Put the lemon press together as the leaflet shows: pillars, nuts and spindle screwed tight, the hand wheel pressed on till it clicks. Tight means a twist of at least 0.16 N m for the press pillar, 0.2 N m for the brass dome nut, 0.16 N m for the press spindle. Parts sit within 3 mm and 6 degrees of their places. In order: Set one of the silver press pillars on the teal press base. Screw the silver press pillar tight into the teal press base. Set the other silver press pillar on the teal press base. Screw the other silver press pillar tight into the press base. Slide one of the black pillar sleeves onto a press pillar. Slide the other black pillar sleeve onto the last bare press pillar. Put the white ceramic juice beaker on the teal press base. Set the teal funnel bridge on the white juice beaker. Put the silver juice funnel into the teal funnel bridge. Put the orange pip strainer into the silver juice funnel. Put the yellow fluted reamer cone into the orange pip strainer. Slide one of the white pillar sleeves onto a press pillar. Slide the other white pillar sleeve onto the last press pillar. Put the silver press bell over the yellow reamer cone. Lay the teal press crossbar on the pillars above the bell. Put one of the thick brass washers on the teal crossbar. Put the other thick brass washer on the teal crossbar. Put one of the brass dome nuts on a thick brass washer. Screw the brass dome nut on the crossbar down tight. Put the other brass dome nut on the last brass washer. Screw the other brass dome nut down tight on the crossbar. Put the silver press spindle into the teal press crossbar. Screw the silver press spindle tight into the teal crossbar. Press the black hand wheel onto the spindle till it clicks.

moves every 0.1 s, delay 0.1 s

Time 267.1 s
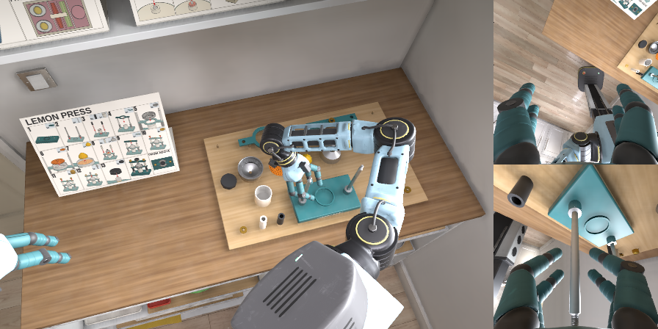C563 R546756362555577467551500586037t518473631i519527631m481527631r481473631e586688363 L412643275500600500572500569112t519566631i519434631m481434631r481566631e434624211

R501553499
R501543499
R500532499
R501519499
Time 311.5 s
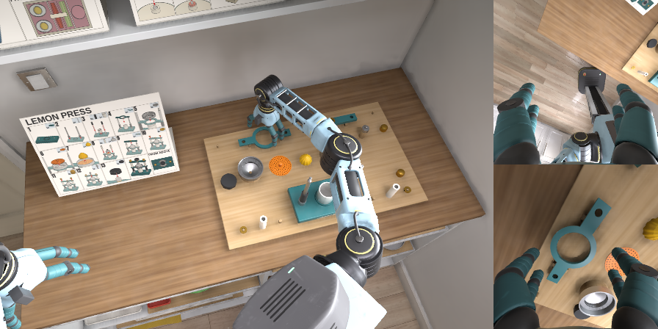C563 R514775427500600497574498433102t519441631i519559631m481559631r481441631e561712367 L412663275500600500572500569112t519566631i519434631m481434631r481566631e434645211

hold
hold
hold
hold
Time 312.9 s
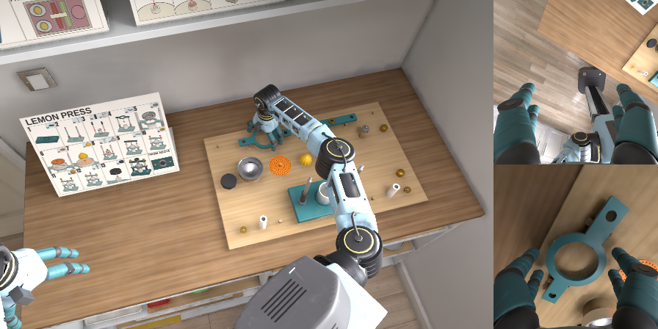C563 R514785428500600500574500433102t519441631i519559631m481559631r481441631e557716366 L412663275500600500572500569112t519566631i519434631m481434631r481566631e434645211

Rt500506500i500494500m500495500r500506500
Rt500512500i500488500m500488500r500512500
Rt500512500i500488500
Rt500502500i500498500m500498500r500502500
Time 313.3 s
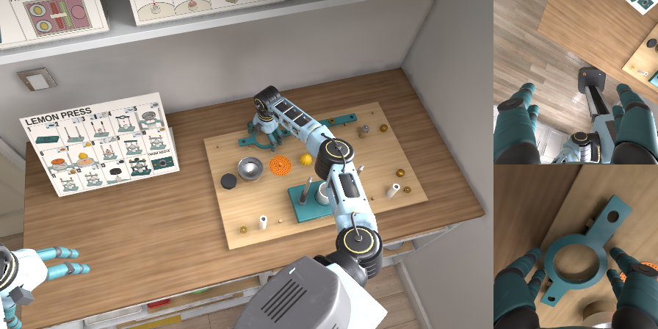C563 R514786428500600500574500433092t519446631i519554631m481555631r481446631e557716366 L412663275500600500572500569112t519566631i519434631m481434631r481566631e434645211

Rt500506501i500490501m500491501r500509501
Rt500512500i500480500m500481500r500519500
Rt500517500i500473499m500474499r500526499
Rr500525499
hold
Rr500525499
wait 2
R502486497
R504471493
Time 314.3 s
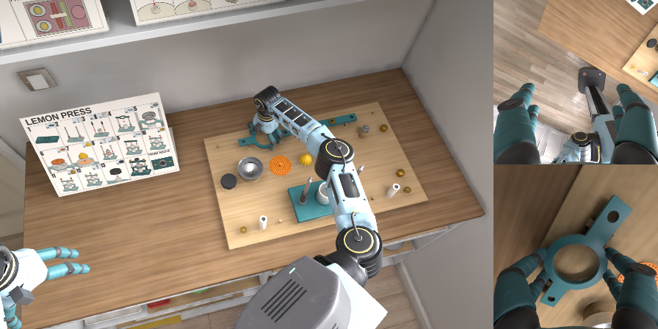C563 R514786428500600500574500433078t519453631i519548631m481548632r481452632e557716366 L412663275500600500572500569112t519566631i519434631m481434631r481566631e434645211

R513454483
R524442470
R534438458
R541438450
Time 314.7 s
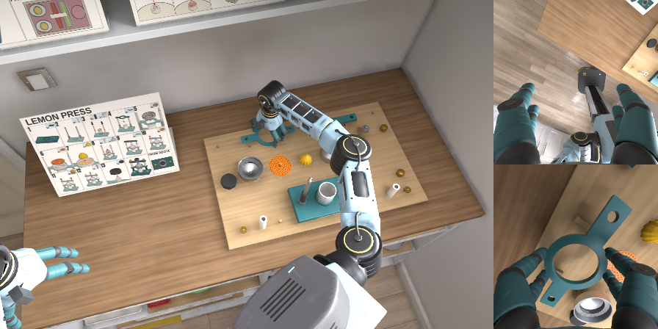C563 R518773423500600501574501433078t519453631i519548631m481548632r481452632e567713367 L412663275500600500572500569112t519566631i519434631m481434631r481566631e434645211

R545441444
R547444442498500500500
R548447440
R549449438
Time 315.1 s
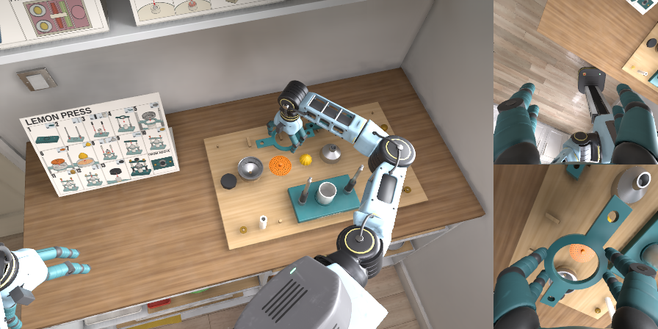C563 R531756407499600502574502433078t519453631i519548631m481548632r481452632e590705361 L412663275500600500572500569112t519566631i519434631m481434631r481566631e434645211

R550451437
R551452436
R551454436e548480446
R550457436
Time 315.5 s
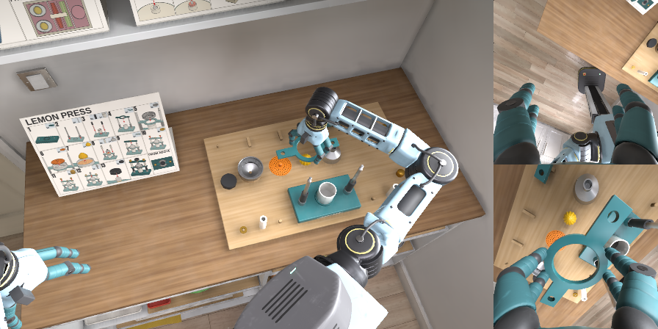C563 R547741389499600501574502433078t519453631i519548631m481548632r481452632e609696348 L412663275500600500572500569112t519566631i519434631m481434631r481566631e434645211

R545464442
R539473450
R527488464
R516501478
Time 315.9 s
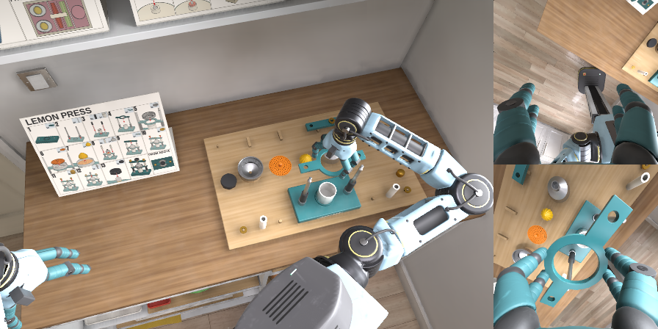C563 R561730372499600501574501433078t519453631i519548631m481548632r481452632e621692331 L412663275500600500572500569112t519566631i519434631m481434631r481566631e434645211

R508507489
hold
hold
hold
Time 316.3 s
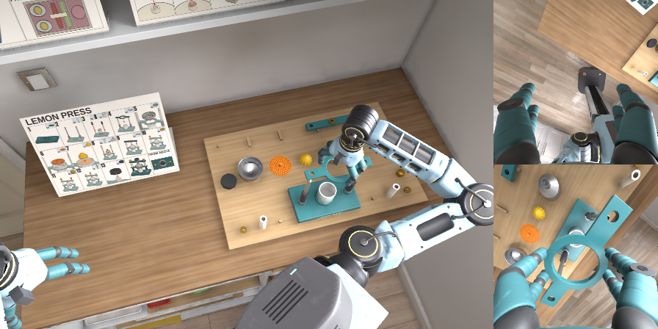C563 R563732369500600500574500433078t519453631i519548631m481548632r481452632e624691324 L412663275500600500572500569112t519566631i519434631m481434631r481566631e434645212

hold
hold
hold
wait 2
R499503498
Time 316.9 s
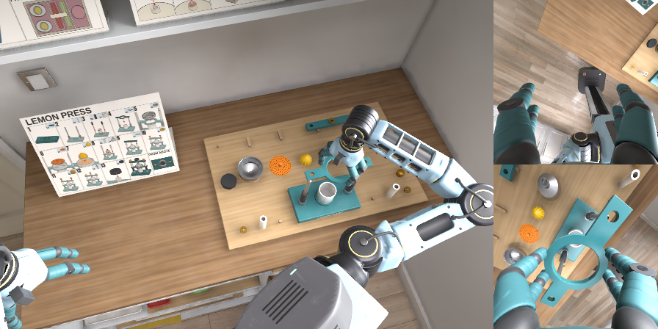C563 R564732369500600500574500433078t519453631i519548631m481548632r481452632e624691324 L412663275500600500572500569112t519566631i519434631m481434631r481566631e434645211

R498508497500499500500
R498512497
R499515498
R499519498
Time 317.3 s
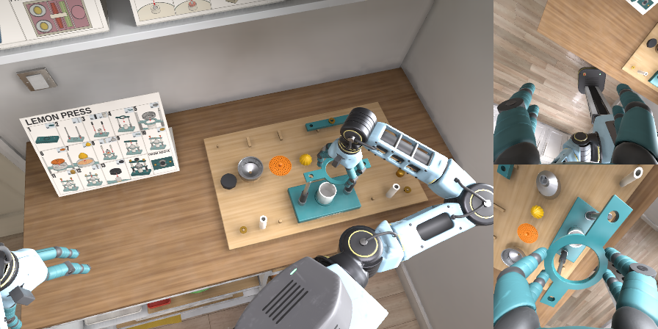C563 R563734369500600499574500433078t519453631i519548631m481548632r481452632e624691324 L412663275500600500572500569112t519566631i519434631m481434631r481566631e434645211

R500526498
R500536498
R500546498e500500499
R500552498e499501502
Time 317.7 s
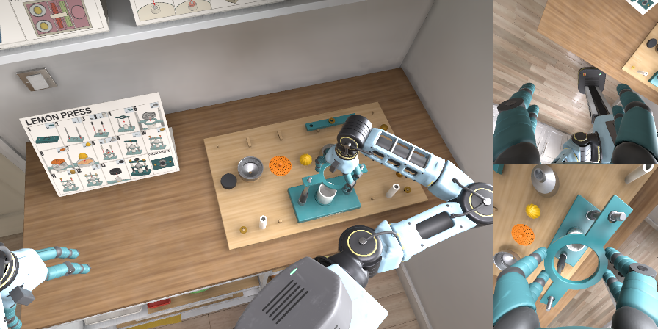C563 R563743368500600499574499433078t519453631i519548631m481548632r481452632e624690323 L412663275500600500572500569112t519566631i519434631m481434631r481566631e434645211

R500553498
R500544498
R500533498
R500519498
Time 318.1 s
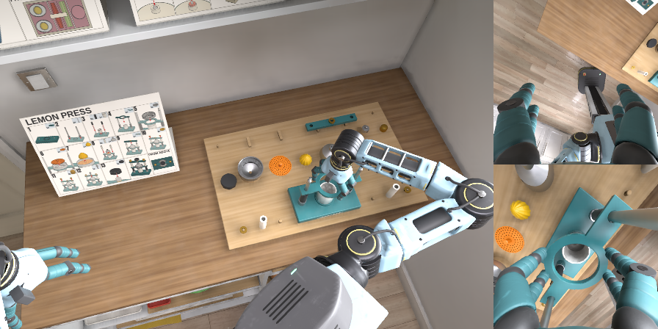C563 R563759369500600499574499433078t520453631i519548631m481548632r481452632e624690325 L412663275500600500572500569112t519566631i519434631m481434631r481566631e434645212

hold
R500503498
hold
hold
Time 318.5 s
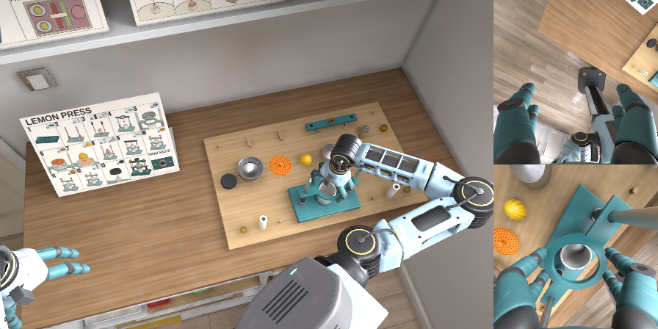C563 R563763368500600499575500433078t520453631i519548631m481548632r481452632e624690325 L412663275500600500572500569112t519566631i519434631m481434631r481566631e434645212

hold
Rt499507500i501487500m501488500r501512500
R500500499500499500500t500499500i500499500m500499500r500499500
Rt500498500i500502500m500502500r500498500
R500498499t500499500i500501500m500501500r500499500
R500488499t500498500i500502500m500502500r500498500
R498478501500501500500t500495500i500504500m500504500r500496500
